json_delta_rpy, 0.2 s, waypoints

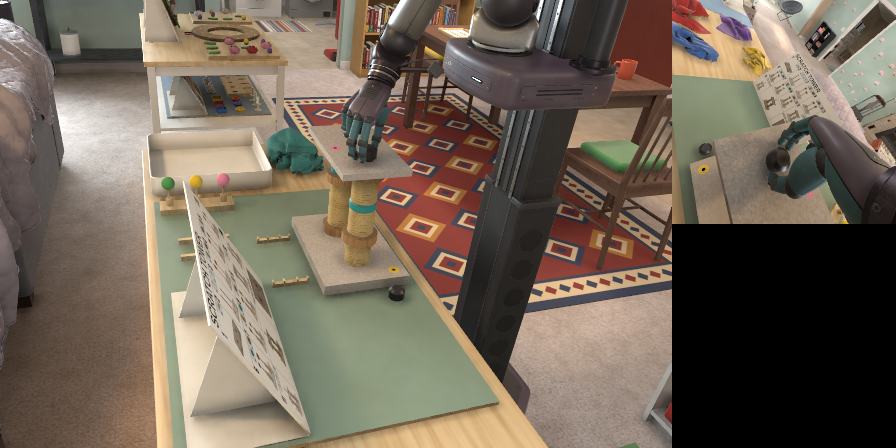R 373 72 314, 0 -1 -100, 77 64 0, 45, tips 15 17 124, 24 77 126, 6 76 125, -10 40 66, -21 39 60. Base. Camera 795 1062 773, -30 -81 -51, -95 31 8

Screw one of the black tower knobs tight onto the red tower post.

{"arm": {"position": {"x": -1.9, "y": 0.6, "z": 0.4}, "rotation": {"roll": 0.9, "pitch": 0.3, "yaw": 35.0}, "grip": 0.46, "thumb": {"thumb_x": -0.1, "thumb_y": 0.2, "thumb_z": 0.0}, "index": {"index_x": -0.3, "index_y": 0.3, "index_z": 0.0}, "middle": {"middle_x": 0.0, "middle_y": 0.8, "middle_z": 0.0}, "ring": {"ring_x": -0.1, "ring_y": 0.0, "ring_z": -0.3}, "little": {"little_x": -0.3, "little_y": 0.1, "little_z": -0.2}}, "base": {"forward": -0.2, "left": 0.0, "turn_left": 0.0}}
